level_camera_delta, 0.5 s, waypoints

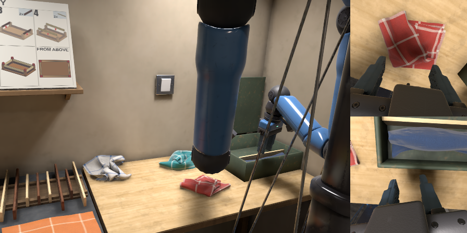R 376 407 1094, -7 99 13, 75 -3 66, 39. L 143 441 1010, 0 100 0, 75 0 66, 80. Base. Camera 549, 1 26 97, 100 -5 0

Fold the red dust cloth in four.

R500500500500500500500 L461519520500501500477 B500500500
